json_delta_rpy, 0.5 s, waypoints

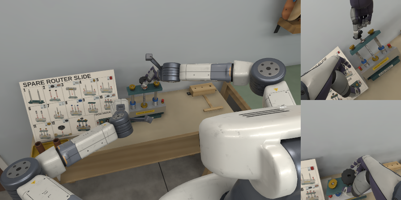R 734 -1 252, 29 53 -80, 87 -49 0, 43, tips 15 7 125, 15 87 126, 7 43 74, -10 40 66, -22 39 60. L 628 123 167, 43 -4 -90, -90 9 -43, 46, tips 15 -5 125, 15 -88 125, 6 -43 74, -10 -40 66, -21 -39 59. Base. Camera -32 203 890, 69 -21 -70, -26 -97 4

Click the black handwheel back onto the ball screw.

{"right": {"position": {"x": -0.1, "y": 0.0, "z": 0.1}, "grip": 0.15, "thumb": {"thumb_x": 0.9, "thumb_y": 18.5, "thumb_z": -1.7}, "index": {"index_x": 0.8, "index_y": -23.6, "index_z": -2.8}, "middle": {"middle_x": 0.0, "middle_y": 0.0, "middle_z": -2.0}, "ring": {"ring_x": 0.0, "ring_y": 1.0, "ring_z": -2.0}, "little": {"little_x": 1.0, "little_y": 1.0, "little_z": -2.0}}, "left": {"position": {"x": -0.1, "y": -0.1, "z": 0.0}, "thumb": {"thumb_x": 0.0, "thumb_y": -0.4, "thumb_z": -0.4}, "index": {"index_x": 0.0, "index_y": -0.1, "index_z": 0.0}, "middle": {"middle_x": 0.0, "middle_y": -0.2, "middle_z": -0.1}, "ring": {"ring_x": 0.0, "ring_y": -0.1, "ring_z": 0.2}, "little": {"little_x": 0.2, "little_y": -0.1, "little_z": -0.4}}, "base": {"forward": 0.0, "left": -0.1, "turn_left": 0.0}}
